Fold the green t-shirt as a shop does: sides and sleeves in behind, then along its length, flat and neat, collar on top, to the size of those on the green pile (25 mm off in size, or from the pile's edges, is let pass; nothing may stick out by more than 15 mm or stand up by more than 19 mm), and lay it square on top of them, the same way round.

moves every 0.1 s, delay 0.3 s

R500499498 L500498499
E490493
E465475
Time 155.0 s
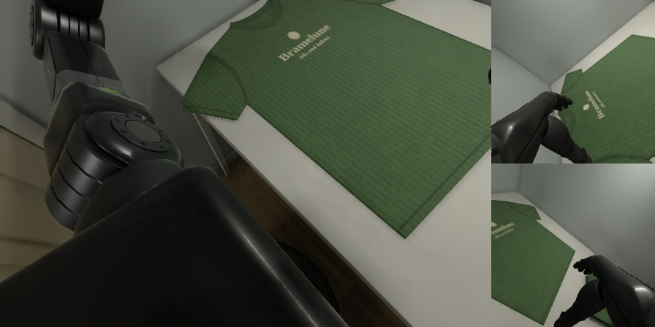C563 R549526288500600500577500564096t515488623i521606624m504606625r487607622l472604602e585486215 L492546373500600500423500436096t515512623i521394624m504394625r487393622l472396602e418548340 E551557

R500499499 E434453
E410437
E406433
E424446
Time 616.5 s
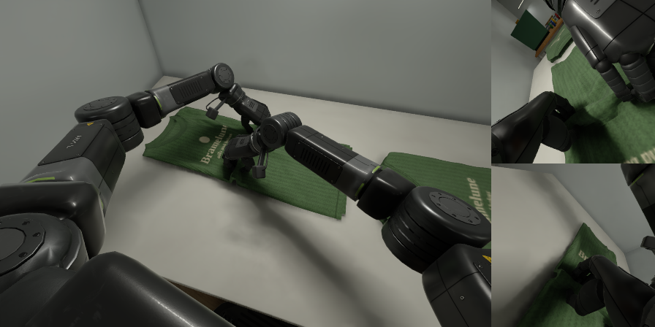C552 R493631351503599511406499533012t516538620i521564624m504566624r487566621l473569610e564576280 L506631387507599514406503533012t516463621i521436624m504436624r487435622l473433609e433571333 E529549

R501504499t499495502i500499500m500498500 Lt500504501r500503500l500502500
Rt499495502i500500501r500497500 Lm500501500l500502500
R502504499t500498501i500498500m500498500l500498500 Ll500501500
Ri500499500r500498500 Lt500503501m500499500r500498500l500498500
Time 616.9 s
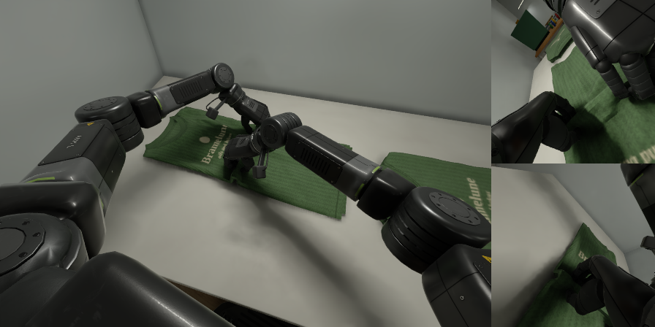C552 R493631351502599512406498533011t516537622i521562624m504563624r487561622l473562610e564576281 L506631387507599514406503533015t516467623i521436624m504437625r487439621l472438609e433571333 E529549

Rt500499500r500498500 Lm500498500r500495500l500495500
R502503499t500498501i500500501l500499500 Lt500503501i500499501r500494500l500494500
Rt501503500i500497500m500497500 Lt500499501i500502501m500502501r500499500l500499500
R502504499t502512497i500493499m500495499 L498505499t501493499i500502500m500502500r500504500l500503500
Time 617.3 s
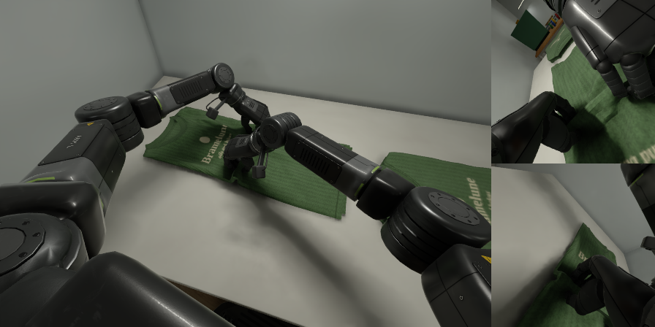C552 R492631351502599512406498533013t515534623i521561624m504562625r487559622l472560610e564576281 L506631387508599514406503533017t515469624i521437625m504437625r487439621l472437609e433571333 E529549

Rt503521492i500488496m501493497r500498500l500499500 Lt502483495i500507498m500505499l500505500
Rt502519493m501493498r500497500l500498500 Lt502476491i500512496m500507497r500505500l500505500
Rt502512496i500492498 Lt502482493i500510497
R502503498t501508497i499494498m500496499 Lt501489496i500508498
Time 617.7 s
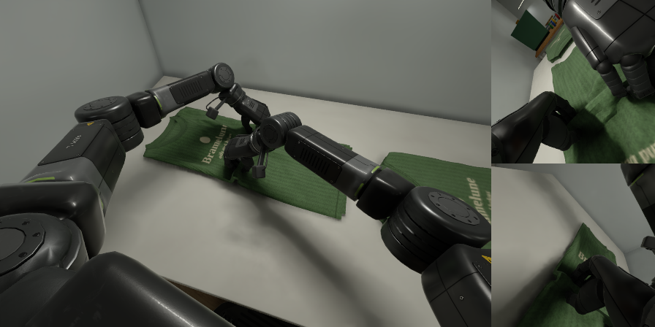C552 R492631351502599512406498533006t515538622i521559624m504559624r487558622l472559610e564576281 L506631387507599514406503533010t516464623i520438625m504438625r487440622l472437609e433571333 E529549

Rt501505499i499495499m500497499r500498499l500498500 L498504499t501491497m500503499r500502500l500501500
Rt501503499i500496499r500497499 Lt501493498i500506499l500501500
R502504499t502509497i500493498m500496498 L498505499t502486494i500509497m500505498
Rt503518493i500488496m500493497 Lt502483493i500511496m500506498r500502500l500501500
Ll500501500
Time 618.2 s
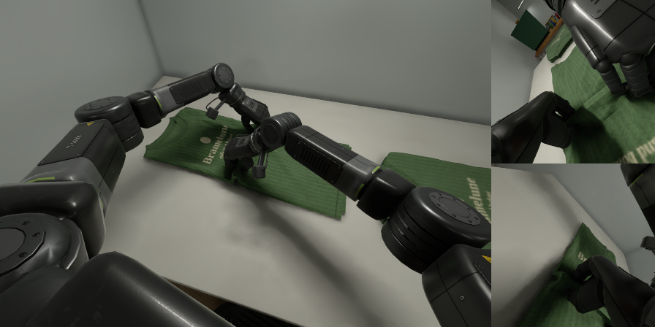C552 R492631351502599512406498533005t515539622i521558625m504558625r487555622l472556610e564576280 L506631387507599514406502533004t516459622i521440625m504440624r487443622l472441609e433571333 E529549

hold
R502503499t503518493i499488496l500499500 Lt502483493i499511497m501506498l500501500
Rm500493497r501498500 Li499512496
Rt503519492i499487495l500498500 Lt502482492
R502504499m500492497r500497500 L499505499m500507497r500502499l500501500
Rt503519492m501492497r500497499
hold
Ri500487495
Rt503520492
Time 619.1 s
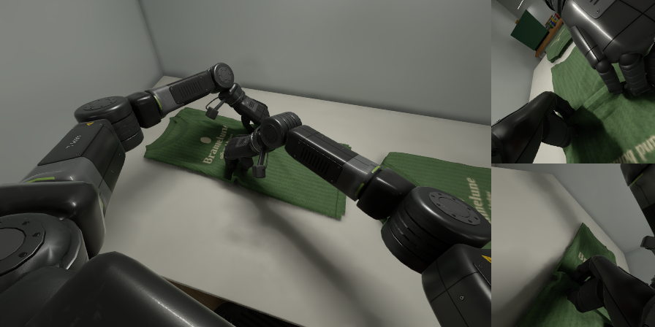C552 R493631351502599512406498533003t515539622i520557625m504557625r487554623l472554610e564576281 L506631387507599514406502533003t515458622i520440625m504441625r487444622l472443609e433571333 E529549

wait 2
R502502499l500499500 L499503499
R502499498 L499501500
R502496498i499486495 L499497500500500502500
R501492498 L499493500
R501486498500500499500m500491496r500497499 L500487499
R501482498 L500482498501500501500
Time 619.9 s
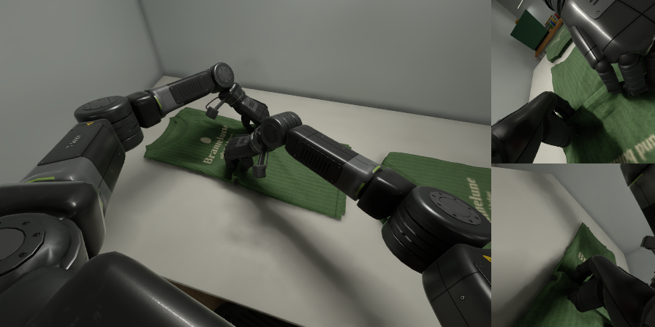C552 R493631351503599511406499533003t515540623i521557625m504557625r487553622l472553610e565575280 L505631387507599514406502533002t516458622i520440625m504442625r487445622l472443609e433571333 E529549

R501479498 L500479498
R500479497t503521491l500499500 L500479499500500501500
R500478498 L501478499500500501500
R500477498e502482505 L501478499
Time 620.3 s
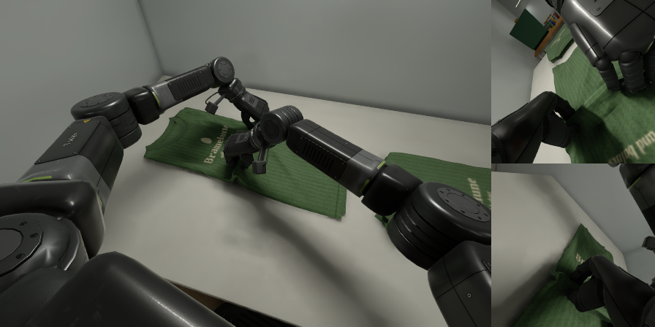C552 R493626350504599511406500533003t515539623i522557625m504556625r487552622l472553610e566572281 L505626387505599514406500533002t516458622i520440625m504442625r487445621l472443609e431568333 E529549

R500476498e503477505 L501476499
R501476497e503479505 L500476498
R500475497500499500500 L500475498
R500474497 L501474498
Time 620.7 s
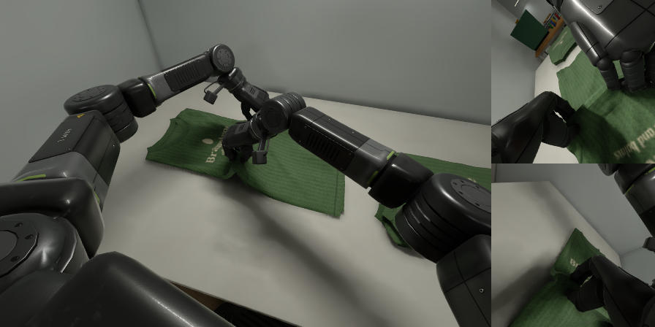C552 R493617350504599511406500533003t515539623i522557625m504556625r487552622l472552610e568565282 L505618387504599514406499533002t516458622i520440625m504442625r487445621l472443609e431565334 E529549

R500473497 L502472498
R501474497e502480502 L501473498
R501475497e502476502 L501476498
R501478497e501479502 L501479499
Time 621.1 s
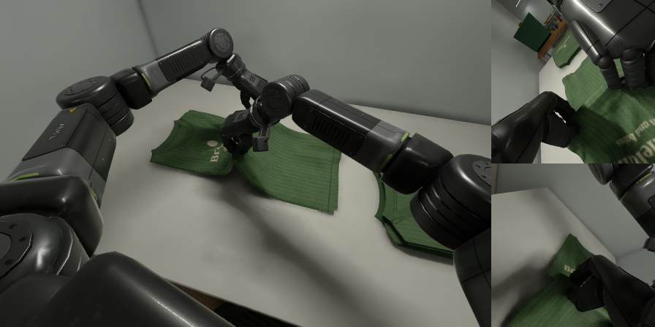C552 R493607349504599511405500532003t515539623i522557625m504556625r487552622l472552610e569560283 L505608387504599514406499533002t516458622i520440625m504442625r487445621l472443609e430561334 E529549

R500484497e499489501 L501483498e501491502
R500488498 L501487498
R500492498 L500492498
L500497499
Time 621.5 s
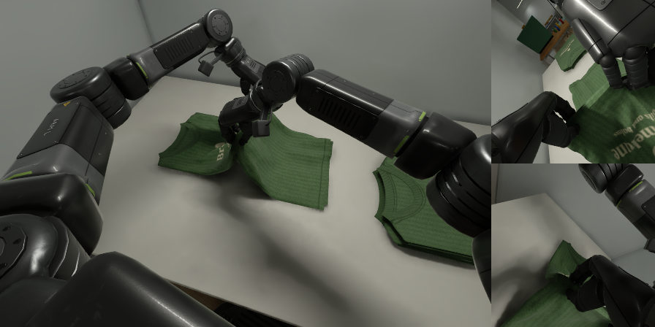C552 R493598349504599511405500532003t515539623i522557625m504556625r487552622l472552610e570552284 L506599387504599514406499533002t516458622i521440625m504442625r487445621l472443609e430557335 E529549

hold
hold
hold
hold
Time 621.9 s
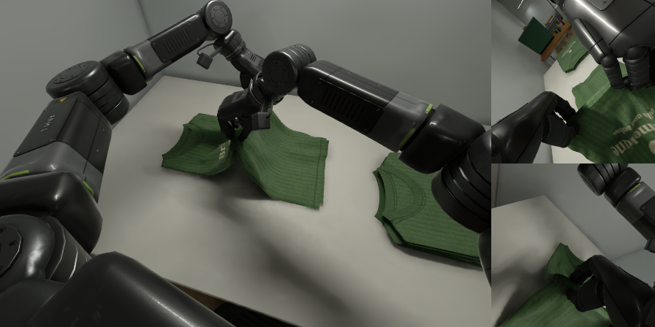C552 R493596349504599511405500532003t515539623i522557625m504556625r487552622l472552610e570551283 L506596386504599514406499533002t516458622i521440625m504442625r487445621l472443609e430556335 E529549

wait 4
R500496498 L500496498
R500492498 L500492498
R500487498 L500487498
R500483498 L501483497
R500479497e498484501 L501478497
R500476497e500477499 L500475497
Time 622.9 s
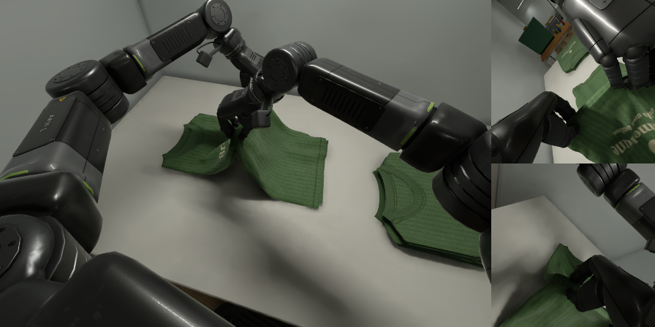C552 R493594349504599511405500532003t515539623i522557625m504556625r487552622l472552610e570550283 L505594386504599514406499533002t516458622i521440625m504442625r487445621l472443609e430555335 E529549

R501475497 L500475497
R501475497 L500474497
R500475496 L501475496500499500500
R500476496e498481498 L501475496
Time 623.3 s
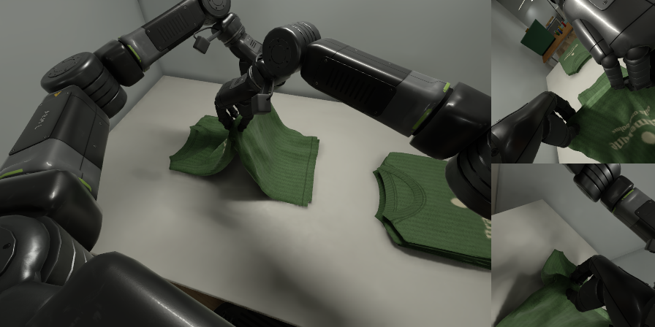C552 R493586348504599511405500532003t515539623i522557625m504556625r487552622l472552610e571544283 L505587386504599514406499533002t516458622i521440625m504442625r487445621l472443609e430553335 E529549

R500475496e497477498 L501475496e502489500
R501475497e496480498 L500474496500500499500e501487500
R501475496e497486498 L501475496
R500476496e496486498 L501476496
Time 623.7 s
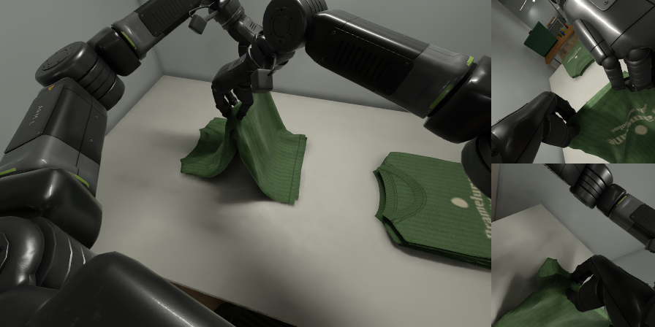C552 R493575347504599511405500532003t515539623i522557625m504556625r487552622l472552610e570535283 L505576385504599514405499532002t516458622i521440625m504442625r487445621l472443609e431548335 E529549

R501475496e495483497 L501475496
R501475496e495479496 L501474496
R501475495 L501475495
R502474495 L502474495
